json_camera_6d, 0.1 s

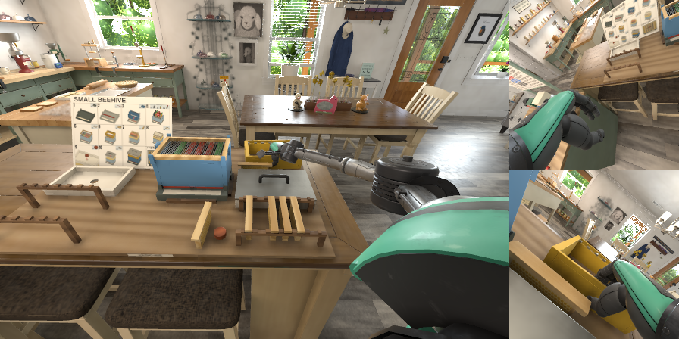R 78 -35 878, -9 56 82, -15 -83 54, 11, tips 15 33 124, 21 59 125, 4 58 126, -13 58 122, -28 62 109. L -526 130 46, -2 83 56, 59 46 -66, 25, tips 15 -26 125, 24 -67 126, 7 -67 126, -10 -40 66, -21 -39 59. Base. Head -36 32. Camera 1417, 2 -83 -56
{"right": {"position": [0.078, -0.035, 0.878], "rotation": [-0.985, 0.071, -0.156, -0.146, -0.827, 0.544], "gripper": 0.011, "thumb": [0.015, 0.033, 0.124], "index": [0.021, 0.059, 0.125], "middle": [0.004, 0.058, 0.126], "ring": [-0.013, 0.058, 0.122], "little": [-0.028, 0.062, 0.109]}, "left": {"position": [-0.526, 0.130, 0.046], "rotation": [0.807, -0.315, 0.500, 0.590, 0.458, -0.665], "gripper": 0.025, "thumb": [0.015, -0.026, 0.125], "index": [0.024, -0.067, 0.126], "middle": [0.007, -0.067, 0.126], "ring": [-0.010, -0.040, 0.066], "little": [-0.021, -0.039, 0.059]}, "base": [0.000, 0.000, 0.000], "head": [-0.621, 0.558]}

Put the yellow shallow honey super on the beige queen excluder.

{"right": {"position": [0.079, -0.040, 0.875], "rotation": [-0.986, 0.068, -0.152, -0.140, -0.829, 0.541], "gripper": 0.000, "thumb": [0.017, 0.055, 0.116], "index": [0.020, 0.049, 0.122], "middle": [0.004, 0.049, 0.122], "ring": [-0.012, 0.056, 0.121], "little": [-0.027, 0.060, 0.109]}, "left": {"position": [-0.527, 0.130, 0.045], "rotation": [0.807, -0.315, 0.500, 0.590, 0.458, -0.665], "gripper": 0.025, "thumb": [0.015, -0.027, 0.125], "index": [0.024, -0.067, 0.126], "middle": [0.007, -0.067, 0.126], "ring": [-0.010, -0.040, 0.065], "little": [-0.021, -0.039, 0.059]}, "base": [0.000, 0.000, 0.000], "head": [-0.620, 0.558]}
